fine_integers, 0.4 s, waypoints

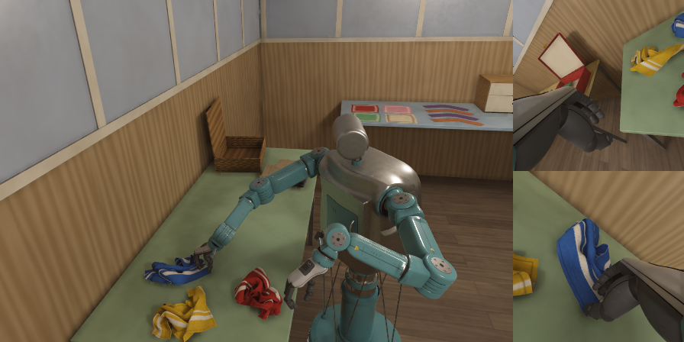R 675 -192 17, 0 0 -100, 53 -85 0, 28, tips 15 26 125, 21 68 125, 4 68 125. L 544 330 233, 1 0 -100, -100 0 -1, 29, tips 15 -25 124, 21 -69 125, 4 -69 125. Base. Camera 995 1028 1040, -38 -82 -43, -90 44 -3
67467,-19243,1723,30162,8714,-13,2768,1531,2559,12464,2065,6820,12516,419,6834,12516,54382,32979,23289,-22147,22237,-83,2944,1508,-2464,12397,2101,-6894,12544,426,-6922,12500,0,0,0

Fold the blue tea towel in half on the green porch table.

67467,-19243,1323,30091,8961,14,2774,1510,2476,12482,2067,6866,12594,422,6849,12450,54369,32915,23228,-22142,22234,-75,2962,1506,-2376,12433,2097,-6868,12566,425,-6983,12519,-5,-1,0
